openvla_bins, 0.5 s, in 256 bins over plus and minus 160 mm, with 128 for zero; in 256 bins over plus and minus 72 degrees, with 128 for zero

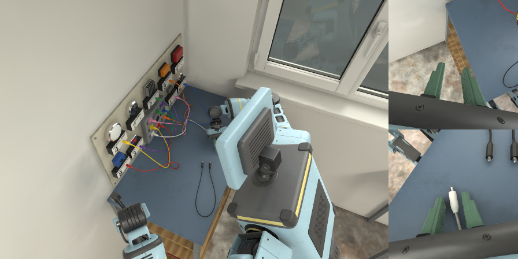R 143 109 1536, 15 98 13, -97 17 -16, 28. L -227 315 985, -23 29 93, 86 -39 33, 28. Base. Camera 1279, 1 -63 -78

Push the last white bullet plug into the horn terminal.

128 128 128 128 128 128 0 128 128 128 128 128 128 65 128 128 128
